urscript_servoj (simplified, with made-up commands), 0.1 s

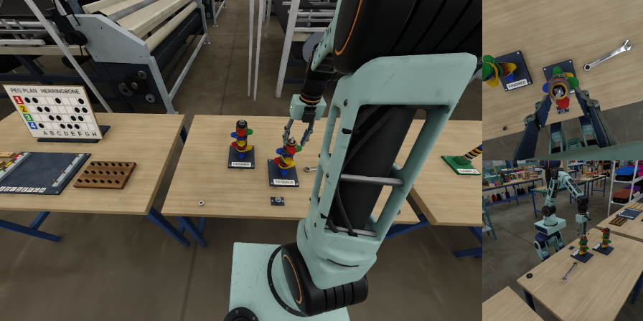R joints -14 18 -24 107 9 58 -14, 474 -50 1081, 0 0 -100, 0 -100 0, 58. Torso joints 412. Base. Camera -4 139 1542, 62 3 -78, 5 -100 0
servoj([-0.2426, 0.3097, -0.4237, 1.8589, 0.1503, 1.0041, -0.2441])
rq_move(148)
set_torso([0.412])
set_base([0.000, 0.000, 0.0000])

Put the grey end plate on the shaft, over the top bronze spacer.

servoj([-0.2076, 0.2377, -0.4548, 1.9291, 0.1240, 1.0025, -0.2679])
